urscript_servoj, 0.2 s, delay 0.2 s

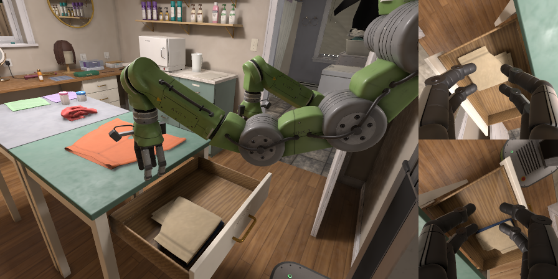R joints -24 -21 74 64 112 157 -13, 434 -42 273, 0 0 -100, -86 51 0, 36, tips 18 -26 146, 18 25 146, -18 25 146, -18 -25 146. L joints 15 25 29 64 109 161 -116, 578 330 284, 0 -1 -100, 86 -50 0, 36, tips 18 26 146, 18 -26 147, -18 -26 146, -18 26 146. Torso joints 775. Base. Camera 184 721 653, 43 -79 -45, -87 -50 5
servoj([-0.4136, -0.3695, 1.2849, 1.1114, 1.9619, 2.7333, -0.2338]) # right
rq_move(182) # right
set_thumb([0.018, -0.026, 0.146]) # right
set_index([0.018, 0.025, 0.146]) # right
set_middle([-0.018, 0.025, 0.146]) # right
set_ring([-0.018, -0.025, 0.146]) # right
servoj([0.2605, 0.4301, 0.5035, 1.1112, 1.9058, 2.8035, -2.0279]) # left
rq_move(182) # left
set_thumb([0.018, 0.026, 0.146]) # left
set_index([0.018, -0.026, 0.147]) # left
set_middle([-0.018, -0.026, 0.146]) # left
set_ring([-0.018, 0.026, 0.146]) # left
set_torso([0.775])
set_base([0.000, 0.000, 0.0000])

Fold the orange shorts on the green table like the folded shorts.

servoj([-0.4147, -0.3668, 1.2837, 1.1095, 1.9618, 2.7334, -0.2328]) # right
set_thumb([0.018, -0.027, 0.147]) # right
set_index([0.018, 0.026, 0.147]) # right
set_middle([-0.018, 0.026, 0.147]) # right
set_ring([-0.018, -0.026, 0.147]) # right
servoj([0.2606, 0.4351, 0.4979, 1.1097, 1.9089, 2.8003, -2.0248]) # left
set_thumb([0.018, 0.027, 0.146]) # left
set_ring([-0.018, 0.027, 0.146]) # left
set_base([0.079, -0.074, 0.0960])
